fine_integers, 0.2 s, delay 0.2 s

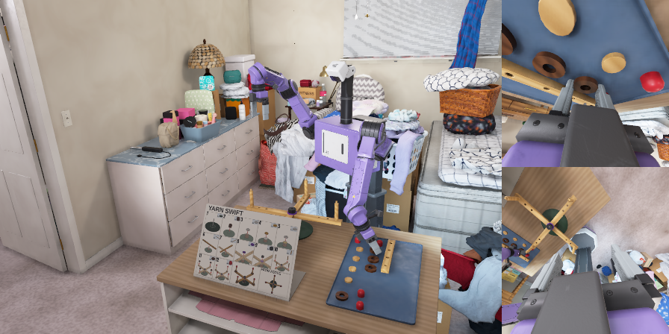R 498 -132 1338, 0 0 -100, 0 -100 0, 94. L 323 472 825, -41 20 -89, -43 -90 0, 43. Base. Camera 1498 1486 1770, -47 -81 -34, -85 52 -6
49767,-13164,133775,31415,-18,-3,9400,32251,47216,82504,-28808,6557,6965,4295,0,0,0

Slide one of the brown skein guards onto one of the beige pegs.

49734,-13186,133787,31418,-16,3,9400,37798,41998,87305,-29393,4848,7079,3178,3,-1,2
